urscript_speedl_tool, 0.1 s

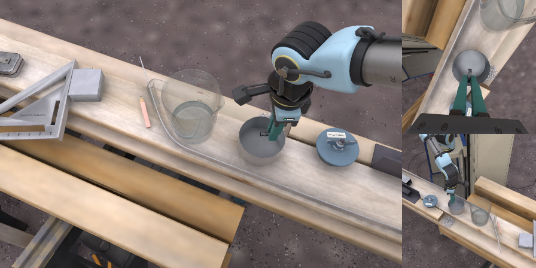R 139 611 307, 0 100 -1, -1 1 100, 8. Camera 1599, -2 90 44, 100 2 0

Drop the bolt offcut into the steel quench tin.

speedl(in_tool([0.007, -0.002, 0.019, 0.00, 0.00, 0.00]), a=5)
rq_move(255)
